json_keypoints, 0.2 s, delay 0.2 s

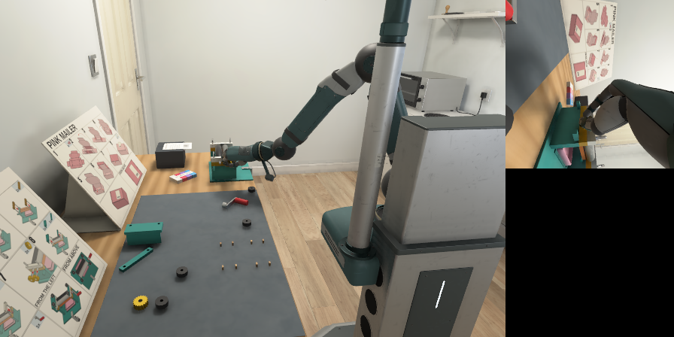R 396 462 79, 71 28 -65, -3 93 37, 0, tips 16 37 123, 17 53 124, 6 44 73. Base. Camera -689 525 527, 91 -13 -39, -13 -99 1
{"arm": {"points": [311.3, 427.4, 156.4, 396.6, 452.4, 75.2, 396.0, 470.9, 82.7], "thumb": [15.7, 37.0, 123.4], "index": [16.6, 53.3, 123.8], "middle": [6.1, 43.6, 73.1]}, "base": [0.0, 0.0, 0.000]}

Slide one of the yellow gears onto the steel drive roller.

{"arm": {"points": [319.8, 428.6, 156.8, 405.4, 452.5, 75.6, 405.0, 471.2, 83.2], "thumb": [15.5, 36.0, 124.3], "index": [15.6, 58.4, 125.4], "middle": [6.6, 43.5, 74.7]}, "base": [-0.1, 0.0, 0.000]}
